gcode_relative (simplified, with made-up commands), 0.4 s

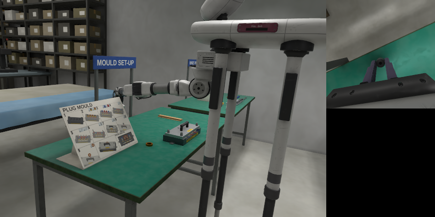R 955 -183 39, 25 -5 -97, -20 -98 0, 24. Base. Camera -156 1115 523, 47 -86 -22, -87 -49 6

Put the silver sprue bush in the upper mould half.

G91 G1 X-41.9 Y-6.2 Z54.8 A-0.5 B0.2 C-0.5 S0.2
